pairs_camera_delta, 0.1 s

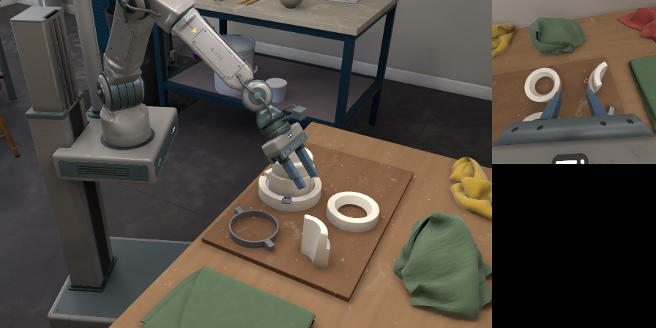R 141 32 1142, 52 84 12, -56 45 -69, 48. Base. Camera 1615, 1 -84 -54

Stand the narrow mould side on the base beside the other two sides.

position x=+10 y=+23 z=-34 rotation rx=+3.2 ry=+9.9 rz=+11.5 grip=+3 | base forward=+0 left=+0 turn_left=+0.0
